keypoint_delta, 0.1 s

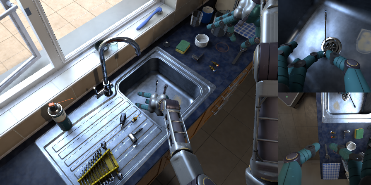R 494 806 812, 0 100 0, -71 0 71, 34, tips 0 -32 232, 37 160 210, 0 30 234, -37 162 209. L 88 1271 715, -17 83 54, 96 27 -12, 0, tips 0 16 232, 37 -112 234, 0 -9 233, -37 -112 234. Camera 1301, -1 85 53, 100 1 0

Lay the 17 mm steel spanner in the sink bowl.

R500500500503500497497500504t500500500i500506494m500500500r500503497 L500502499508503497493499499t500507498i500499500m500495500r500500500
